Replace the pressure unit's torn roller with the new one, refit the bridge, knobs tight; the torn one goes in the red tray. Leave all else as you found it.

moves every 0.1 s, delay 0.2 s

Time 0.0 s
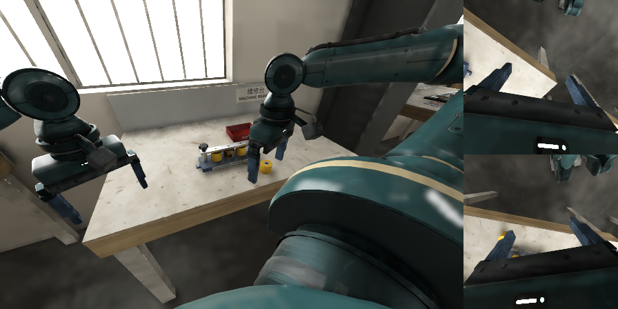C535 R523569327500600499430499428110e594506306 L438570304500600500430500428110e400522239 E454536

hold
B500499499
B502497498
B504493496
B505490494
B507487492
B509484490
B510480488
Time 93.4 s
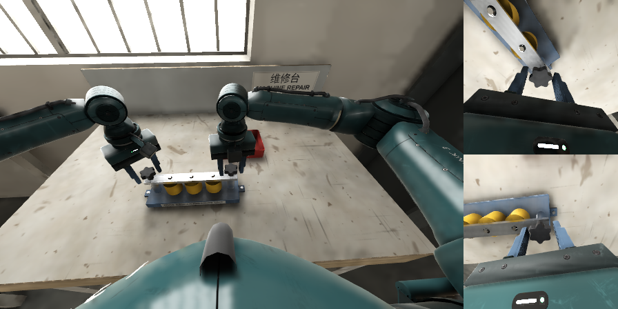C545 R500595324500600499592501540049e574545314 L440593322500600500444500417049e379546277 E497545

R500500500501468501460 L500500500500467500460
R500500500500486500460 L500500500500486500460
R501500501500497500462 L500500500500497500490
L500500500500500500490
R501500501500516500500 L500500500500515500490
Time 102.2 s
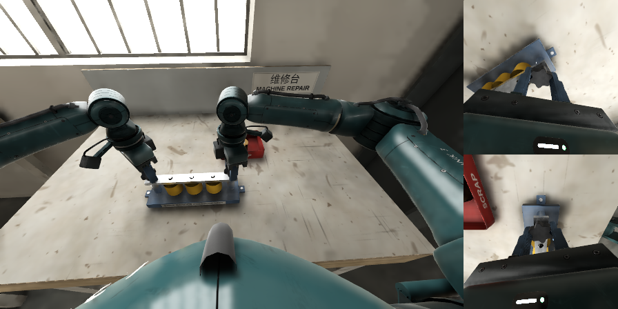C545 R499596324499600501508501400037e575546314 L440595322499600501440499580036e379548277 E497545

R502500501497558499500 L500500500499558499500
R501500501497559500500e500500500 L500500500499559499500
R501500501497559500500 L500500500499557499500
R501500501497559500500 L500500500499557499500
R501500501498559500500 L500500500499558500500e499496500
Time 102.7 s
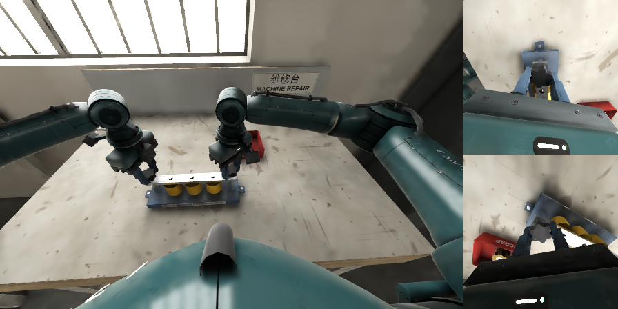C545 R499596324500600501415501447037e574547314 L440595322500600501544499590036e379548277 E497545

R501500501498558500500e503503499 L500500500499558500500
R501500501498559500500 L500500500499558500500
R501500501499559500500 L500500500499557500500
R501500501499558500500e501500500 L500500500499558500500
R501500501498548500500 L500500500499548500500
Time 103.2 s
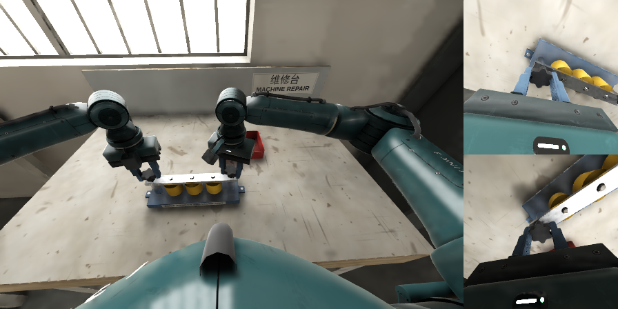C545 R499597324500600500414500551037e574549314 L440595322500600501600500502036e379547277 E497545

R501500501499524500500 L500500500499523500500
R501500501499507500500 L500500500499506500500
R501500501499502500500
hold
hold
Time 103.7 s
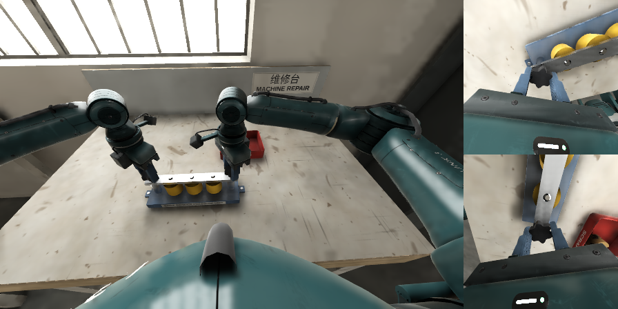C545 R499596324500600500453499588037e574549314 L440595322500600500587500450036e379547277 E497545

R501500501499500500512 L500500500500500500512
hold
hold
hold
R500500500500489500500 L500500500499489500500
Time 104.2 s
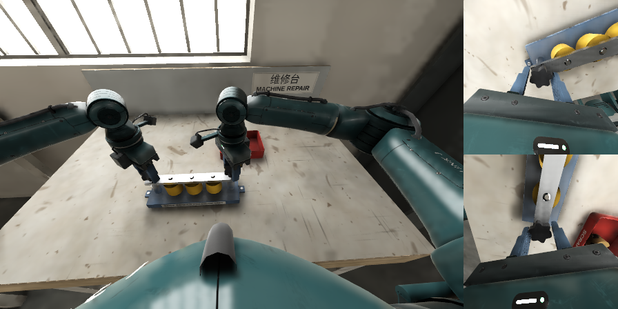C545 R499596324500600500453500588049e574549314 L439595322500600501587500450048e379547277 E497545

R500500500500466500500 L500500500499466500500
R500500500501449501500 L500500500500448500500
R500500499501442501500 L500500500500442501500
R500500499501440501500e500495500 L500500500500441501500e500499501
R500500500501441500500 L500500500500442500500
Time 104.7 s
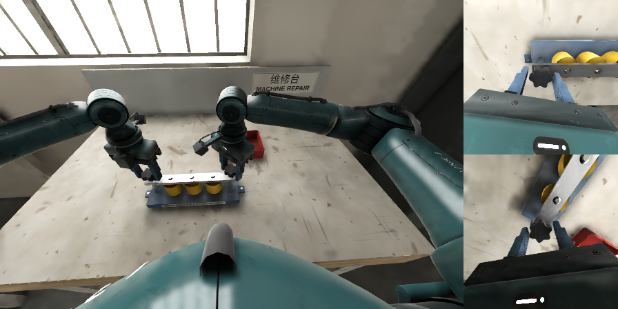C545 R500596324499600500413500550049e575549314 L439595322500600500600500505048e379548277 E497545

R500500501501441500500 L500500500500441500500
R500500500501442501500 L500500500499441500500
R500500500501442501500 L500500500499441500500e501498501
R500500500501441500500 L500500500500441501500
R500500500501442500500e500496500 L500500500500442501500
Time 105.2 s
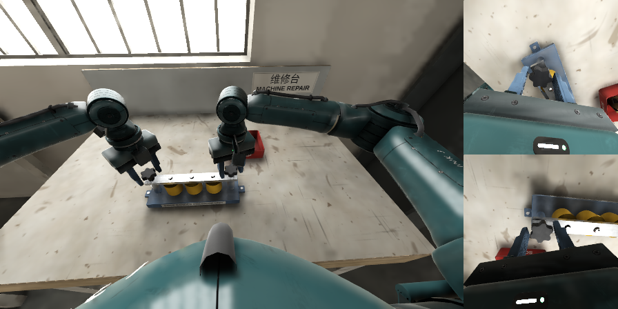C545 R500596324499600500418499443049e575547314 L440595322501600500539500592048e379547277 E497545

R500500500501442500500 L500500500500442500500
R500500500501441501500 L500500500500441500500
R500501500500441501500 L500501500499441500500
R500500500501441500500 L500500500500441500500
R500500500501441500500e499494501 L500500500500441500500
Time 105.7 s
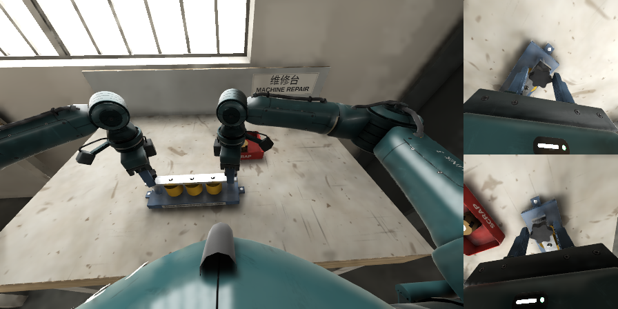C545 R500598324499600500515500401049e575548314 L439596322500600500435500576048e379549277 E497545

R500499500501441501500 L500500500499442500500e499499500
R500499500501441501500 L500499500499441500500
R500499500501442501500 L500499500500442501500
R500500500501442501500 L500500500500442501500
R500500500501441501500 L500500500500441500500
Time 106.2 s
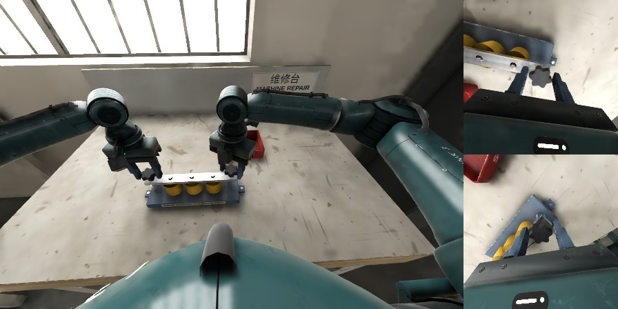C545 R500596324500600500596500470049e575545314 L439594322500600500403500474048e379548277 E497545

R500501500501441500500e500497500 L500500500500441500500e500499500
R500501500501446500500 L500500500500445500500
R500500500501452501500 L500500500500451500500
R500499500500465501460 L500500500500465500460
R500500500500484500460 L500500500500483500460
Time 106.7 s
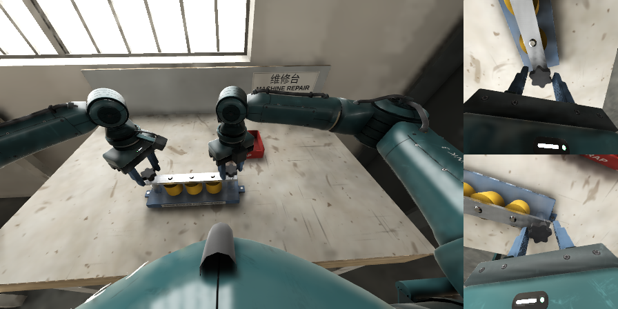C545 R500596324500600500572500570049e575545314 L440594322500600500477500403048e379549277 E497545

R500500500500496500460 L500500500500496500460
L500500500500500500461
hold
hold
R500500500500501500460
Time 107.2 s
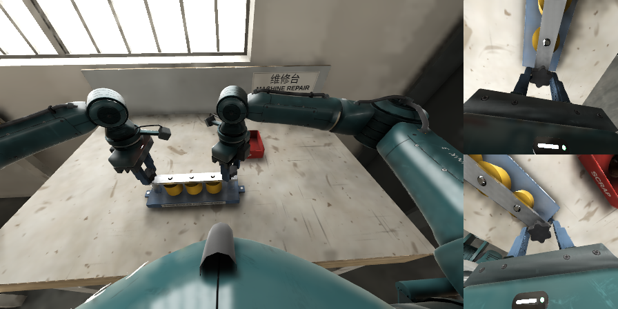C545 R500596324500600499554501584049e575545314 L440594322500600500500500400037e379549277 E497545

R501500501501501500461
hold
hold
R501500501500510499500 L500500500500510500500
R501500501500531499500e501496500 L500500500500532500500
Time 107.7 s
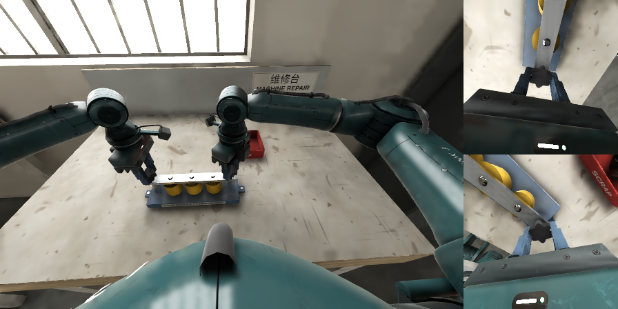C545 R499596324499600499554501584037e575545314 L440594322500600500500500400037e379549277 E497545

R501500501499548499500 L500500500500548500500
R501500501499553499500 L500500500500552500500
R501500501499555499500 L500500500500554500500e501497501
R501500501498555499500 L500500500500554500500
R501500501498555499500 L500500500500554499500
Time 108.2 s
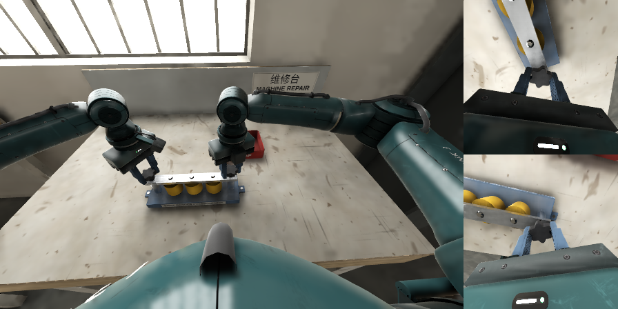C545 R499596324499600501596501529037e575545314 L440595322500600500434500425037e379549277 E497545

R501500501498555499500 L500500500500554499500
R501500501498555499500 L500500500500554499500
R502500501498554499500e501500500 L500500500500553499500e500497500
R502500501498554499500 L500500500500553499500
R502500501498555499500 L500500500500554499500
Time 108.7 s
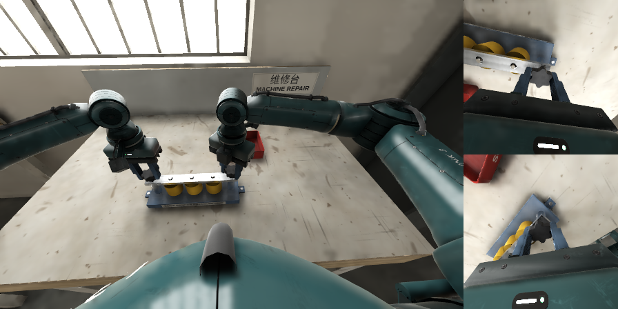C545 R499597324499600501574501433037e575546314 L440595322500600500401500517037e379549277 E497545

R502500501498556499500 L500500500500554499500
R502500501497555499500e500500500 L500500500500553499500
R502500501497554499500 L500500500499553499500
R502500501497555499500 L500500500499554499500e500497500
R502500501497554499500 L500500500499554499500
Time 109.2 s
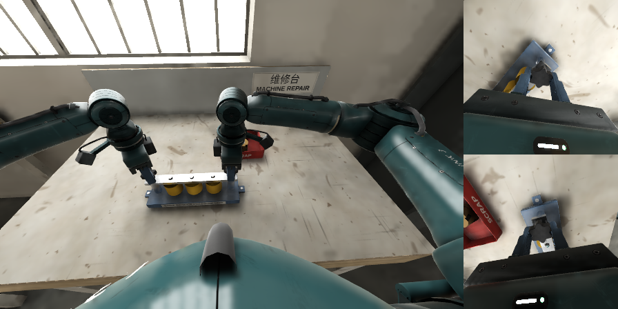C545 R499597324499600501481501402037e575547314 L440595322499600501463499593037e379548277 E497545

R502500500497555500500 L500500500499554499500
R502500500497555500500e500500500 L500500500499554499500
R502500500497554500500 L500500500499553499500e500498500
R501500500498550500500 L500500500499549499500
R501500500498538500500 L500500500499537500500
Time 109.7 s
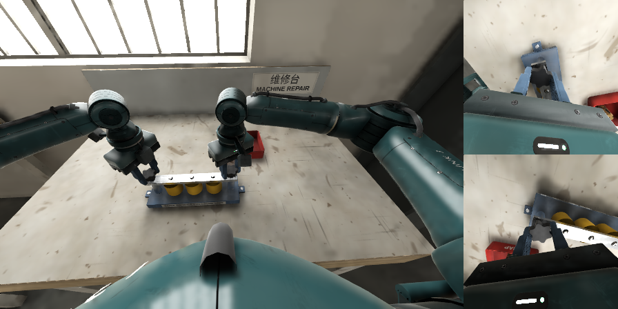C545 R499596324500600501406501465037e574547314 L440595322500600501561499580037e379547277 E497545

R501500500498530501500 L500500500499529500500
R501500500498528501500 L500500500499527500500
R501500500499527500500 L500500500499527500500
R501500500499527500500 L500500500499527500500
R501500501499523500500 L500500500500522500500
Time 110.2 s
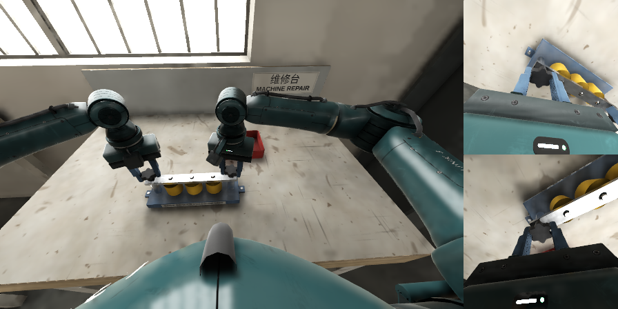C545 R499597324500600501404500529037e574548314 L440595322500600501596500527037e379548277 E497545

R501500501499513500500 L500500500500512500500
hold
hold
R501500501499503500523 L500500500500503500523
hold
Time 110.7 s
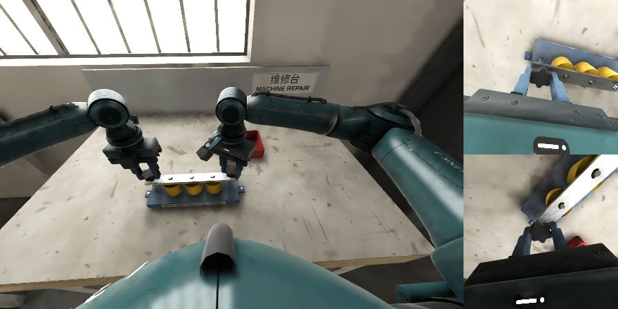C545 R499597324500600500413500550037e574549314 L440595322500600500600500505036e379548277 E497545

hold
R500500499
R500500499500501500500
hold
R500498500 L500498500
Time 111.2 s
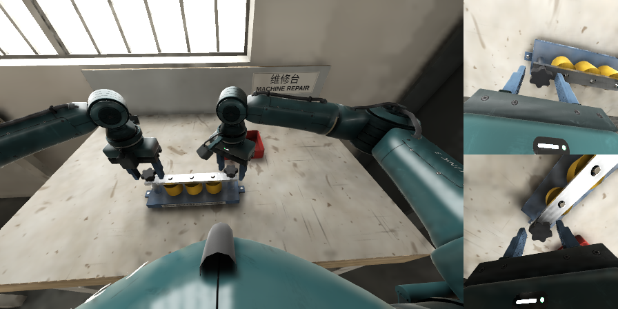C545 R500597324500600500414500552060e574549314 L440595322500600500600500503059e379548277 E497545

R500485500 L500485500
R501469500 L499469500e499485501
R509461498 L491461498
R520461496e517477496 L481462494e497491495
R532472494e531473490 L470472490e486490478
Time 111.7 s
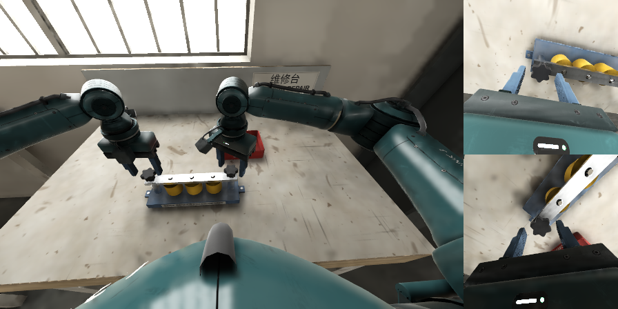C545 R500587324500600500415500552060e575543314 L439585322500600500600500502059e378542277 E497545

R539483493e540480485 L462483488
R535491493500500500500 L466490489
R527494495 L474494491
R515496498 L486496496
hold
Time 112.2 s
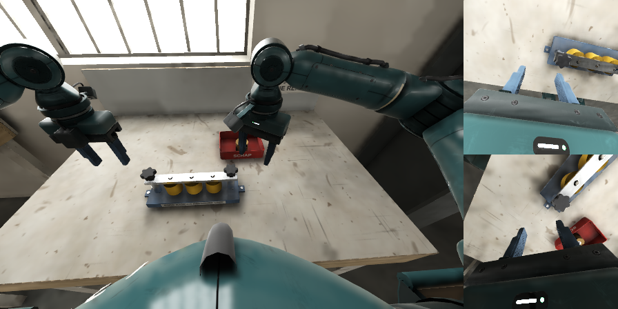C545 R517575321499600500415500552060e592535307 L422573316501600500600499502059e371540263 E497545

hold
hold
hold
hold
hold
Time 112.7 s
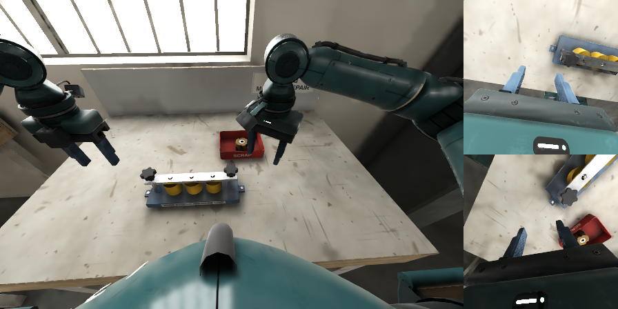C545 R520575321500600500415500552060e593535307 L420573316500600500600500502059e371540263 E497545

hold
hold
hold
hold
hold
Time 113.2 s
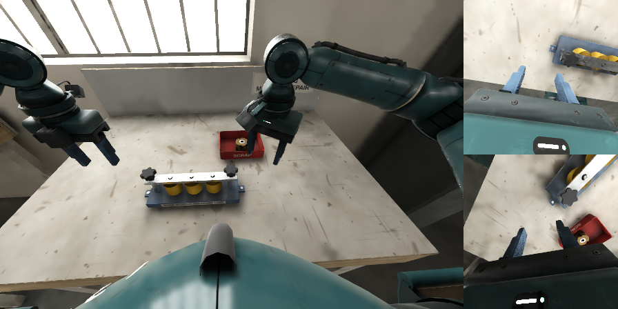C545 R520575321500600499415500552060e593535307 L420573316500600500600500502059e371540263 E497545

hold
hold
hold
hold
hold
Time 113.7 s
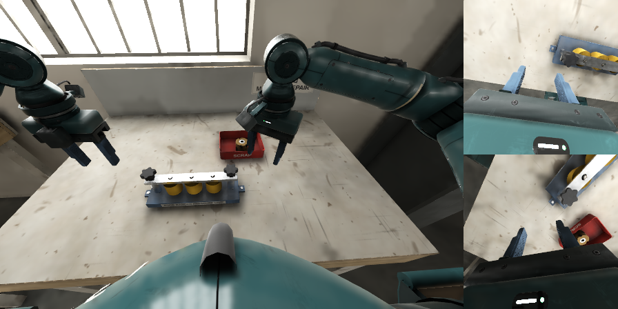C545 R520575321500600499415500552060e593535307 L420573316500600500600500502059e371540263 E497545

done
